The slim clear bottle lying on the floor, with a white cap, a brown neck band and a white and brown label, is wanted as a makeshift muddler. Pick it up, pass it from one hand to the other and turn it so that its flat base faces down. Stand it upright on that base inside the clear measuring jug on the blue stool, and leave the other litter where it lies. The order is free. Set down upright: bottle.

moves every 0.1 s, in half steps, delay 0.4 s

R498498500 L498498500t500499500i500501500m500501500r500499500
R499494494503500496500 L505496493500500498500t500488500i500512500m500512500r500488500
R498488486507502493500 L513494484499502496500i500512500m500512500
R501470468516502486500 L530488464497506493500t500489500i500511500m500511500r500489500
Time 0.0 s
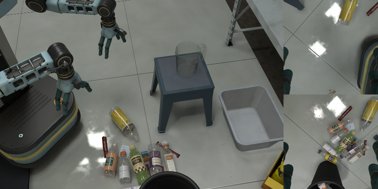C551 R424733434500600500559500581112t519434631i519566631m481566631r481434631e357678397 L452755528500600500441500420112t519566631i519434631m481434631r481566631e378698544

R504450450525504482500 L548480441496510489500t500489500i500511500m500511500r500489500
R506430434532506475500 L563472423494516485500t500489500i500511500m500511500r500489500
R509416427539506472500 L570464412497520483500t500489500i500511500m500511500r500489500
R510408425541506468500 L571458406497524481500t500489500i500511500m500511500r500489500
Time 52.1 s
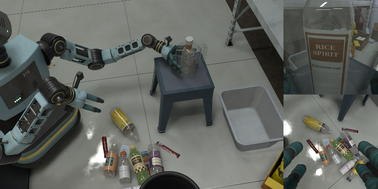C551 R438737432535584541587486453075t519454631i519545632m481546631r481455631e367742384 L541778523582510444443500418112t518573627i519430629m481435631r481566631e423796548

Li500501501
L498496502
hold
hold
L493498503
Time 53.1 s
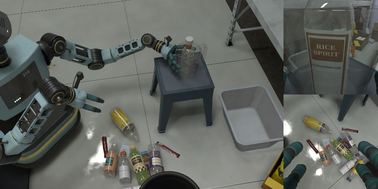C551 R438737432535584541587486453075t519454631i519545632m481546631r481455631e367742384 L540778524582510444443500418112t518574627i519426627m481426627r481573627e423796548

L418498556
L414498557
L423498553
L437496543
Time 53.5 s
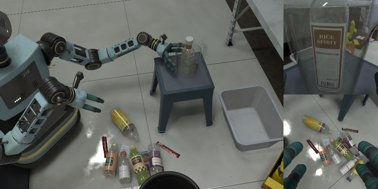C551 R438737432535584542587486453075t519454631i519545632m481546631r481455631e367742384 L534778528582510444443500418112t518574627i519426627m481426627r481573627e419798550

L457496530
hold
L489498506
hold
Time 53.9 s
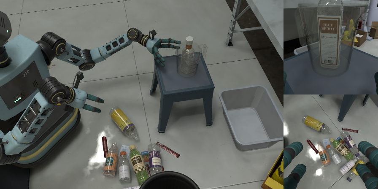C551 R438737432535584542587486453075t519454631i519545632m481546631r481455631e367742384 L521778537582510444444500417112t518573627i519426627m481426627r481573627e408802554

hold
hold
hold
hold
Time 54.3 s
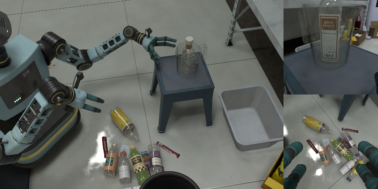C551 R438737432535584541587486453075t519454631i519545632m481546631r481455631e367742384 L517778539582510444443500418112t518573627i519426627m481426627r481573627e404803554

hold
hold
hold
hold
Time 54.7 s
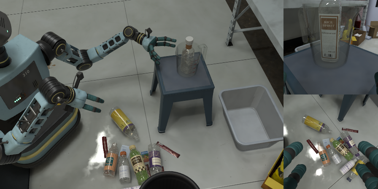C551 R438737432535584541587486453075t519454631i519545632m481546631r481455631e367742384 L517778539582510444443500418112t518573627i519426627m481426627r481573627e404803554

hold
hold
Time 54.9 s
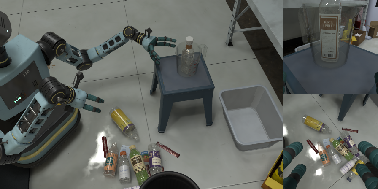C551 R438737432535584541587486453075t519454631i519545632m481546631r481455631e367742384 L517778539582510444443500418112t518573627i519426627m481426627r481573627e404803554

hold
hold
hold
hold
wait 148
done
